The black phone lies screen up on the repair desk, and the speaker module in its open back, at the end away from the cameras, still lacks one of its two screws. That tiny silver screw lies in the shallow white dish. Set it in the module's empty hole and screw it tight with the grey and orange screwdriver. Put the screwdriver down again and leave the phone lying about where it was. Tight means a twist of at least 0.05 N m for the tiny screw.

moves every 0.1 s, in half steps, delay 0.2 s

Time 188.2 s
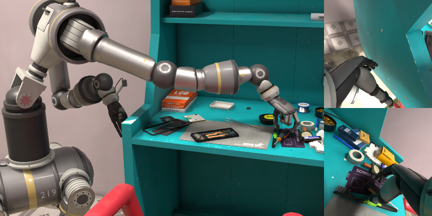C519 R601656630500600500585500448039t513513604i520565605m505566605r492534555l483533550e502609642 L464668675525541412469418453081t513510603i518411604m503411605r489410602l476412586e391663750

R500508500
hold
R500500500
hold
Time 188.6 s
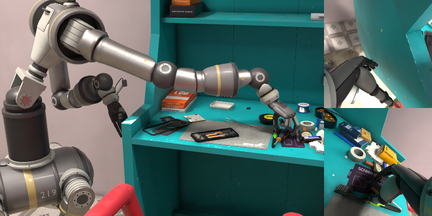C519 R601658630500600500585500448039t513513604i520565605m505566605r492534555l483533550e502609642 L464668675525541412469418453081t513510603i518411604m503411605r489410602l476412586e391663750

Rt500502500i500498500m500499500
Rt500505500i500495500m500495500
hold
Rt500504500i500495500m500495500
Rt500504500i500495500m500495500
